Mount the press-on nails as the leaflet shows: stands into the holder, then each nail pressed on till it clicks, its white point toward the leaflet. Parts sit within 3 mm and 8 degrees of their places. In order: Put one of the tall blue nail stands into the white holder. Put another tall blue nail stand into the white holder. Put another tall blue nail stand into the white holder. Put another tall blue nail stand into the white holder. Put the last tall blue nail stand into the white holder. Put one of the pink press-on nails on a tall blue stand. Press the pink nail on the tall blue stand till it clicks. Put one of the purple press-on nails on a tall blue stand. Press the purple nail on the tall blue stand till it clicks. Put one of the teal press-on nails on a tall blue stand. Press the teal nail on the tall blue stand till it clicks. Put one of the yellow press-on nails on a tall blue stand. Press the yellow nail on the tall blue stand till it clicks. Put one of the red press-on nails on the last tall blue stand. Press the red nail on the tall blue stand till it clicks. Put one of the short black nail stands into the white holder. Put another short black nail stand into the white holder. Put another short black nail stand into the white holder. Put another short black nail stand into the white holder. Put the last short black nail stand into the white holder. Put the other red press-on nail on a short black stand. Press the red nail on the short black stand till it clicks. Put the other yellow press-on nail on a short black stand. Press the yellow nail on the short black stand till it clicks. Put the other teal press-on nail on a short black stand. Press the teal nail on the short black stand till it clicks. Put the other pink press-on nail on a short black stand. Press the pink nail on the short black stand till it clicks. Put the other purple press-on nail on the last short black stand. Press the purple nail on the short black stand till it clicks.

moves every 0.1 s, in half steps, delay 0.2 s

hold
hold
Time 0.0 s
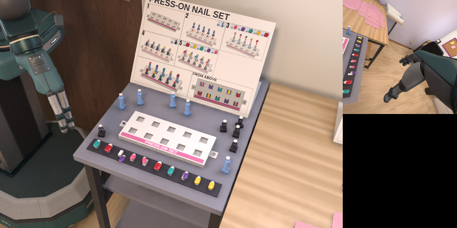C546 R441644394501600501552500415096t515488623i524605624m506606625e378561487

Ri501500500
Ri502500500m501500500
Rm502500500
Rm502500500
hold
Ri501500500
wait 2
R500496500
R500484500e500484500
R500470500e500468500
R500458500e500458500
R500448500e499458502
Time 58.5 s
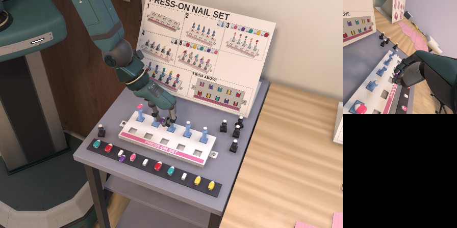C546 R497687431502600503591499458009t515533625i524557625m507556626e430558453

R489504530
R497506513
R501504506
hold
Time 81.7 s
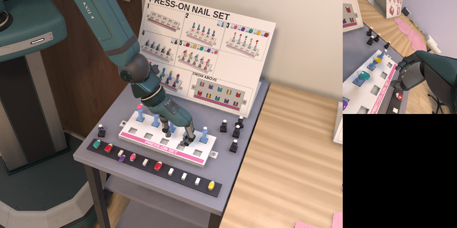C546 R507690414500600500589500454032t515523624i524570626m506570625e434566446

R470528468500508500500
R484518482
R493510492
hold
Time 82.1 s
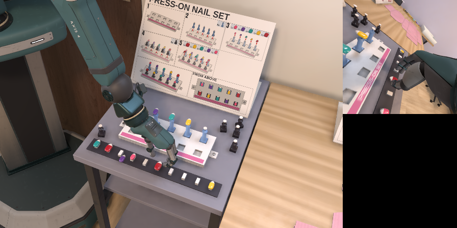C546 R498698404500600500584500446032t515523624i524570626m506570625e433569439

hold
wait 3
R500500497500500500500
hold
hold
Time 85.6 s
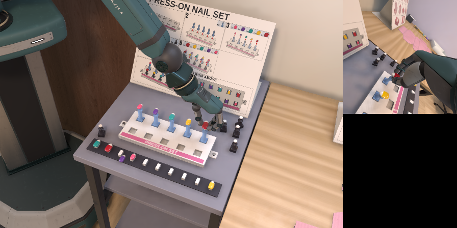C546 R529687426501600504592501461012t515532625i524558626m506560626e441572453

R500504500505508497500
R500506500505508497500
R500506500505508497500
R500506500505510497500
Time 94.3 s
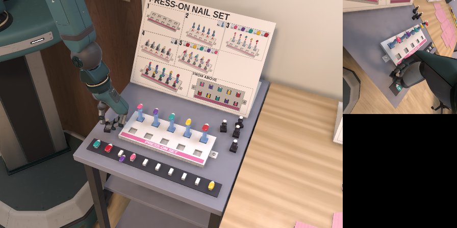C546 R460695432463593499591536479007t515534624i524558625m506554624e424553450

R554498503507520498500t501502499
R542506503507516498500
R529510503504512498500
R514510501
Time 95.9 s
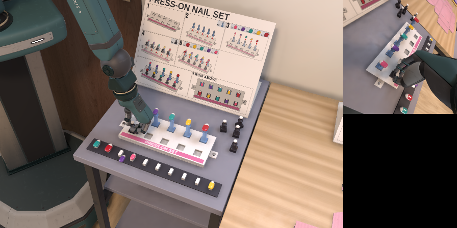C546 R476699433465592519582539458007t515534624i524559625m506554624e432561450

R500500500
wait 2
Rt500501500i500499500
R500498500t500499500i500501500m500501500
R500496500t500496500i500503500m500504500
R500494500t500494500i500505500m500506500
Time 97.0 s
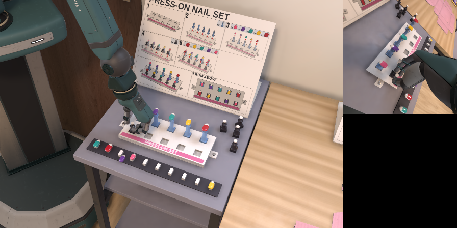C546 R476697433466592519582539458019t515528624i524564625m506561625e431560450

R577454503497486495500
R594468504495482493500
R604478505495480493500
R607484505493482492500
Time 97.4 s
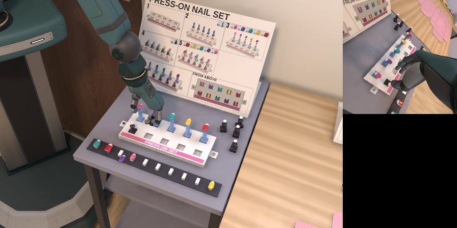C546 R486686433467593515586536463032t515523624i524571625m506570625e428556454

R607490505493482492500
R607496505493484492500
R606500506495484491500
R607504505493484489500
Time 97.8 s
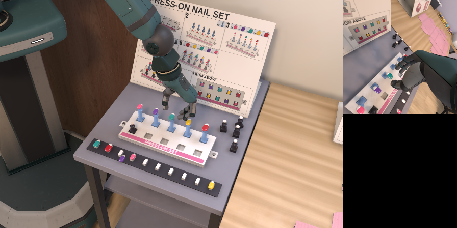C546 R509682434469595506592531475032t515523624i524571625m506570625e436564455

R607510505495486491500
R604518505493486492500
R600526504493486492500
R593534503495488491500
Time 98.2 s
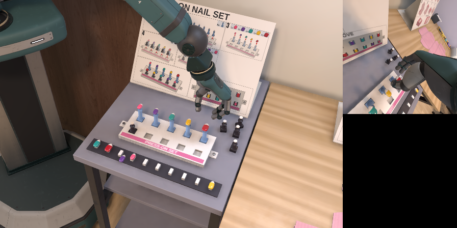C546 R533683434474597499596525484032t515523624i524571625m506570625e446578456

R567538503496492492500
R538538500497494495500
R518524500
R507512501
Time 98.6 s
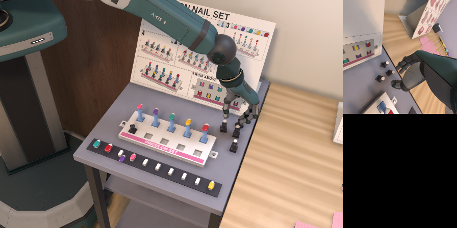C546 R552690435479597493598521492032t515523624i524571625m506570625e454600457

R502506501500500497500
R500502500
hold
hold
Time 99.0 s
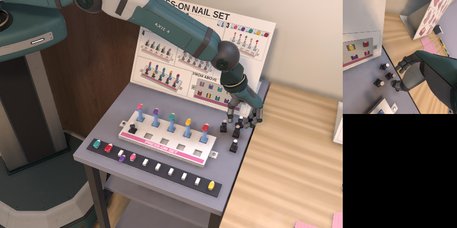C546 R554693435480598492598519493032t515523624i524571625m506570625e455606457

R500516500t500504501i499495500m500495500
R501532498
R503534500t500505500i500495500m500495500
R501526498t500505500i500495500m500495500
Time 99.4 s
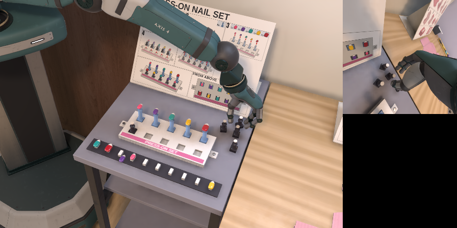C546 R554694435481598492598519493031t515524624i524570625m506569625e455607457

R500516500t500505500i500495500m500495500
Rt500504500i500495500m500495500
R500502500t500505500i500494500m500495500
Rt500505500i500495500m500495500
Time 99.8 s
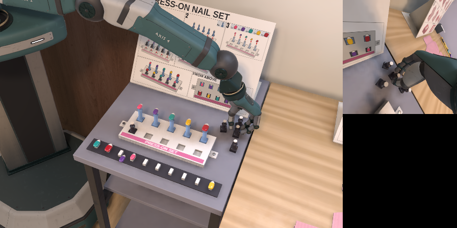C546 R555700435481598492598519493020t515529624i524564626m506563625e455613457

Rt500505500i500494500m500495500
R500500500t500500499m500494500
Rt500504499i500498499m500499499
R500498500
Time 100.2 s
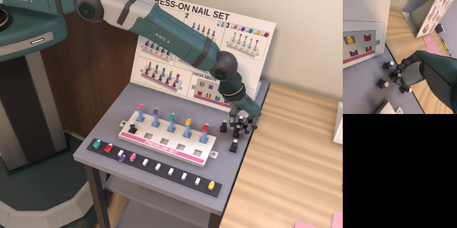C546 R555701435481598492598519493009t515533625i524558626m506557626e455613457

R497476500
R491452498
R470430496500500503500
R444422496501502506500
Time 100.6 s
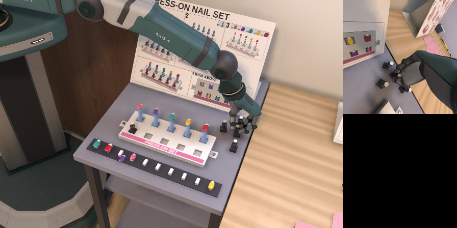C546 R555699435481598492598519493008t515534625i524557625m506557625e455611457

R420428494501502508500
R403446493501502508500
R395466490501502511500
R391478489501502511500
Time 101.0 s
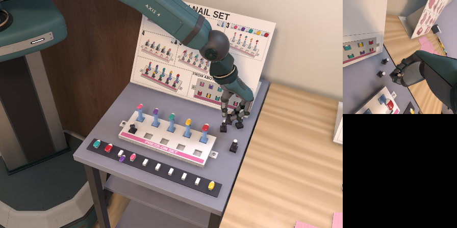C546 R544684434478597492597521492008t515534625i524557625m506557625e450587457

R388492489501504511500
R388504489503504513500
R389516490503504513500
R392528490502506510500
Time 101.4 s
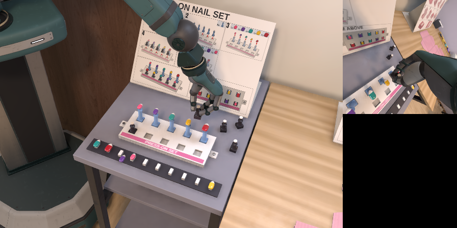C546 R523679432473596493596526491008t515534625i524557625m506557625e439567456

R401544489502506510500
R414556489502504510500
R441558493502502507500
R470548496
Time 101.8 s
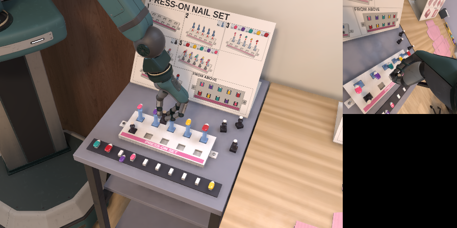C546 R497684430466594495593534487008t515534625i524557625m506557625e433560454

R488530498
R497514497
R500504497500500500500
Rt501503499
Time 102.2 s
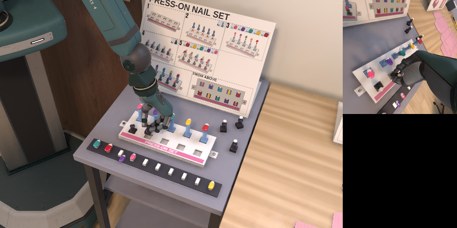C546 R489695430463593496592537487008t515534625i524557625m506557625e434563451

hold
hold
R497506500500504497500
R496512499501508493500
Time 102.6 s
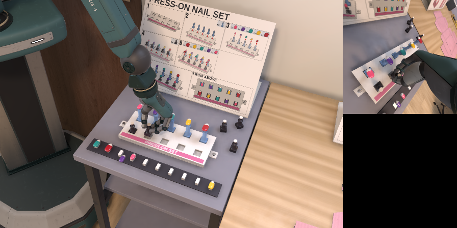C546 R489695429463593496592537487008t515534625i524557625m506557625e434563451

R496514499499506494500
R498516499500502497500
R498512499
R498506499
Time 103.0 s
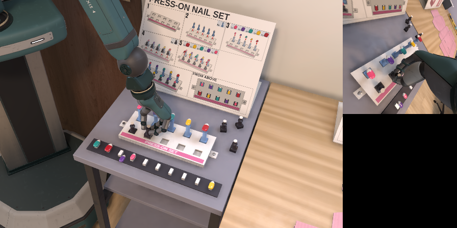C546 R488697429465594498593534483008t515534625i524557625m506557625e435564451

R500502500
hold
hold
hold
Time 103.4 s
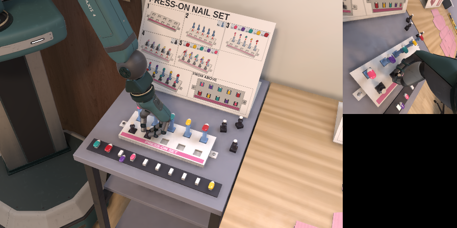C546 R488699429466594498593533483008t515534625i524557625m506557625e436565450

Rt500502500i499499500
R500498500t500499500i500499500m500499500
R500496500t500498500i500502500m500502500
R500494500t500496500i500505500m500505500
R498480499t500490500i501512500m500512500
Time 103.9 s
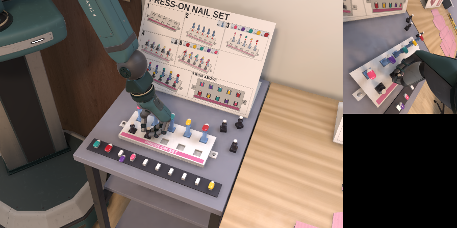C546 R488699429466594498593533483009t515534625i524557626m506557625e436565450

R500462500i500512500m500512500
R513444503m500508500
R532434505502502501500
R556444510504504501500
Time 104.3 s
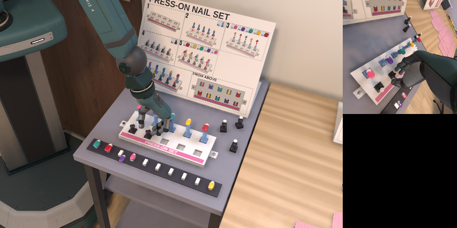C546 R488695429466594498593533483027t515525625i525567626m506567625e433562451

R578460515504504501500
R593476516504506501500
R597490517504506501500
R595500516504508501500
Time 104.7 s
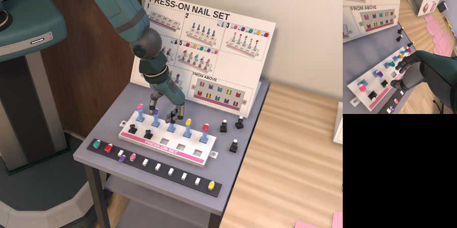C546 R500683431466594500592534482033t515523625i524571626m506570625e433560454

R594508517506508499500
R595516516506508499500
R594522517504508501500
R590530516506508499500
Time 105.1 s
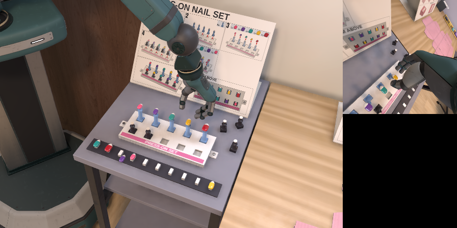C546 R521682435465593506591536478033t515523625i524571626m506571625e443572456

R583536516504508498500
R561536511501506498500
R536534506501504498500
R516522503
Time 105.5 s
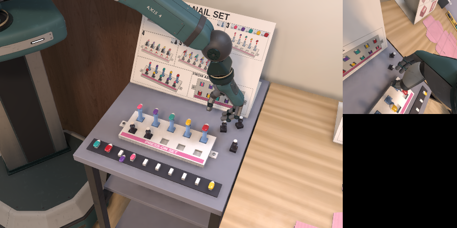C546 R540688438464592512589538474033t515523625i524571626m506571625e453595457

R507512501
R503504500
hold
hold
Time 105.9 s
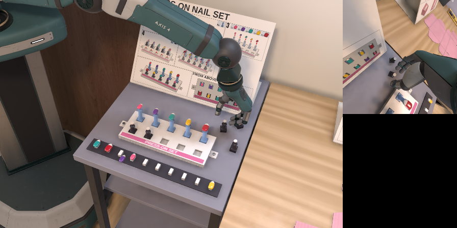C546 R545693439464592513588538473033t515523625i524571626m506571625e455607457

R502514501t500507500i499494500m500495500
R504530501
R503534500t500507500i500494500m500495500
R500526500t500506500i500494500m500495500
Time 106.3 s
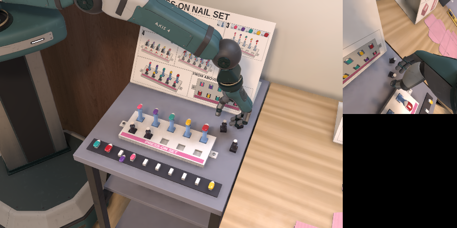C546 R545694439465593513589538473031t515524625i524570626m506570625e455608457

R500516500t500506500i500494500m500495500
R500508500t500506500i500494500m500495500
R500504500t500506500i500494500m500495500
Rt500506500i500494500m500495500
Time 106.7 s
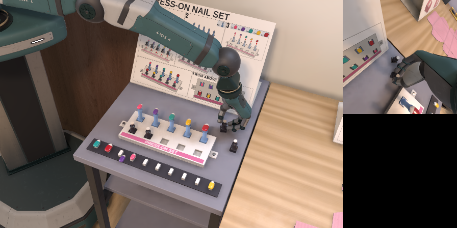C546 R546700439465593513589538473015t515532625i524562626m506563625e456614457

Rt500501499i500499499m500495499
Rt500504499i499497499m500499500
Rt500506498i499497499m500499499
R498496499
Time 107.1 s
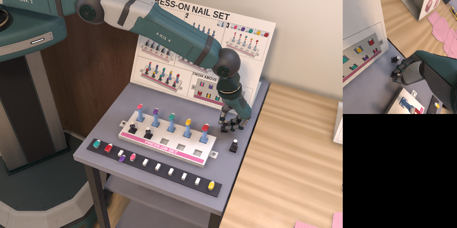C546 R546701440465593513589538473008t515535626i524558626m506558626e456614457

R498478499
R494456498
R478432492500504500500
R460418486501508498500
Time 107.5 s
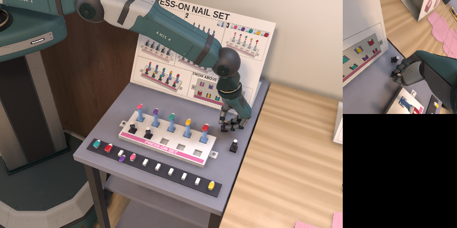C546 R546699439465593513589538473007t514536625i524558626m507559626e455612457

R436422477501512498500
R416440470503516500500
R405464464503518500500
R399486462503518500500
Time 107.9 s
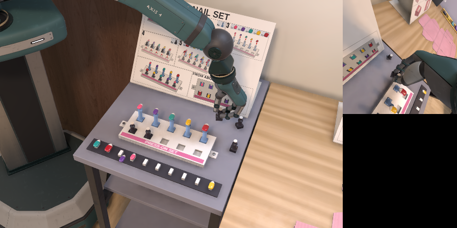C546 R538683437467593515587536468007t514536625i524558626m507559626e450588456

R398506461503520500500
R402524462503520500500t502505499i499496499m500498499
R414546466502518501500
R427562472502514501500
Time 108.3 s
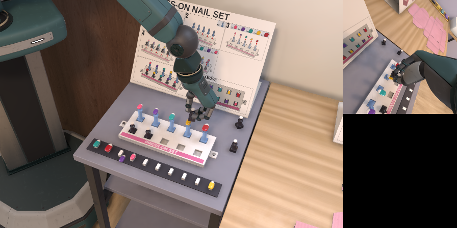C546 R517680429471593521583536456007t514536625i524558626m507559626e439569453

R453560482502510501500
R478548490
R493528497500502500500
R497514497
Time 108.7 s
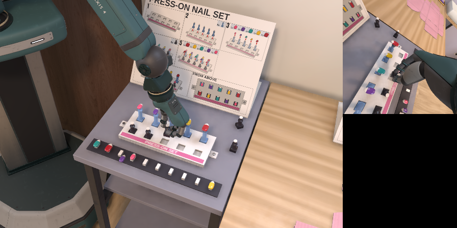C546 R501691424473593525577536448007t515536625i524558626m507559625e436567448

hold
hold
hold
R497506500500504500500
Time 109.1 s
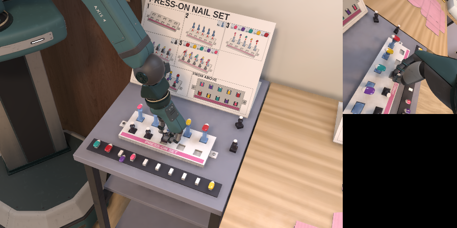C546 R500695423473593525577536447007t515536625i524558626m507559625e437569447

R494512501501506498500
R496516499
R498514499500502500500
R500512500
R500508500
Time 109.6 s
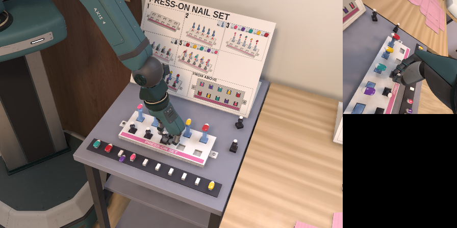C546 R500697423475593527575536445007t515536625i524558626m507559625e438570447

hold
hold
Rt501504499i500497499
R500498500t500501500i500499500m500499500
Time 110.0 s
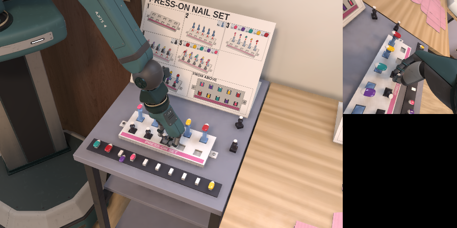C546 R500699424475593527575536445007t515536625i524558626m507558625e438572446

Rt500499500i500501500m500501500
R498494499t500497500i499503500m500504500
R498478499t500495500i500505500m500506500
R503462500t500487499i499515499m500514500
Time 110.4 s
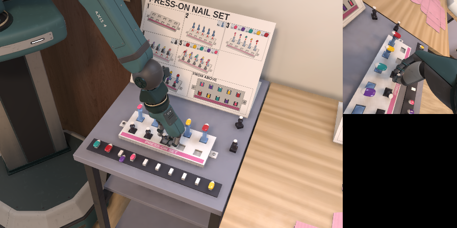C546 R500699424475593527575536445009t515535625i524559627m507559626e438571446

R518448500498496499500t500489499i500511499m500509500
R541442497497492497500t500493499i500507499
R567452497497490495500
R588470497493488492500
